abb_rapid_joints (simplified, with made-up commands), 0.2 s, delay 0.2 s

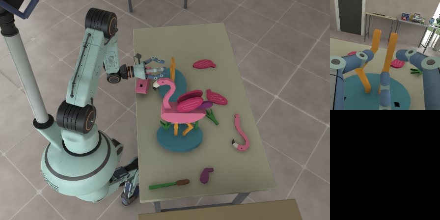R joints -24 41 130 -114 95 -72, 463 -19 177, 74 -67 1, -63 -70 -33, 43, tips 0 -30 146, 25 15 147, -25 15 147. Torso joints 187. Base. Camera -233 -626 1201, 41 36 -84, 64 -77 -1
MoveAbsJ [-24.0,40.9,130.1,-114.5,95.0,-72.0], v10, fine, tool0;
g_MoveTo 42.6;
Set_thumb [0.0,-29.6,146.4];
Set_index [25.0,14.6,147.0];
Set_middle [-25.4,14.7,146.8];
Set_torso [186.6];
Set_base [0.0,0.0,0.0];

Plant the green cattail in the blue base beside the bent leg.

MoveAbsJ [-21.9,38.3,131.5,-108.3,96.9,-56.0], v150, fine, tool0;
g_MoveTo 49.8;
Set_thumb [0.0,-32.7,146.4];
Set_index [28.5,16.5,147.0];
Set_middle [-28.4,16.6,146.8];
